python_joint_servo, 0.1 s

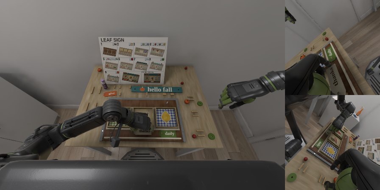R joints 68 94 -72 112 126 -76 -77, 309 -362 997, -1 0 -100, 1 100 0, 18, tips 15 23 124, 16 70 126, 6 43 74, -10 40 66, -21 39 59. L joints 28 32 -60 131 53 -74 -15, 246 -1 862, 0 -2 -100, 1 100 -2, 58, tips 16 3 125, 15 -96 126, 7 -45 62, -10 -43 56, -22 -42 51. Torso joints 450. Base. Head 0 56. Camera 92 -3 1407, 56 0 -83, 0 -100 0
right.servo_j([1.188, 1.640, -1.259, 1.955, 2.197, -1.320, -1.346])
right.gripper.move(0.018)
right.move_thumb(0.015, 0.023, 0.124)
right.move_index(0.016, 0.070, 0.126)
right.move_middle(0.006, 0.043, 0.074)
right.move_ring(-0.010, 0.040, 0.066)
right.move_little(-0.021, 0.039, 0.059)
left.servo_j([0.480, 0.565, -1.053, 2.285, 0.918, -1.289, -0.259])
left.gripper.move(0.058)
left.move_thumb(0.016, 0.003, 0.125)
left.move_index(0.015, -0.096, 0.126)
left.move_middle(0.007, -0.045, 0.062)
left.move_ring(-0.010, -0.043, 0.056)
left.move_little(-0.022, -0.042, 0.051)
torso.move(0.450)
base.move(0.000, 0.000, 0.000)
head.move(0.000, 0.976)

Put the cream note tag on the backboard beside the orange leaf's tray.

right.servo_j([1.189, 1.639, -1.258, 1.956, 2.197, -1.320, -1.344])
right.move_index(0.015, 0.070, 0.125)
right.move_ring(-0.010, 0.040, 0.065)
left.servo_j([0.453, 0.563, -1.073, 2.254, 0.886, -1.251, -0.284])
left.gripper.move(0.043)
left.move_thumb(0.016, -0.005, 0.126)
left.move_index(0.015, -0.088, 0.127)
left.move_ring(-0.011, -0.044, 0.055)
head.move(0.002, 0.977)
